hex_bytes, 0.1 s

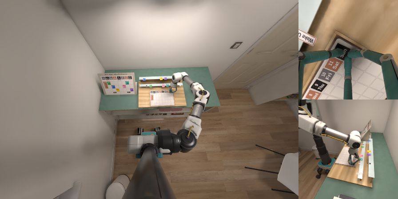R 279 1153 570, 0 99 -11, 7 -11 -99, 7, tips 0 -18 197, 6 2 198, -5 2 198. Base. Camera 1195, 0 93 38, 100 0 0

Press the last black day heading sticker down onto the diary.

800800800800800800FA0800800800800800800800800800800800800
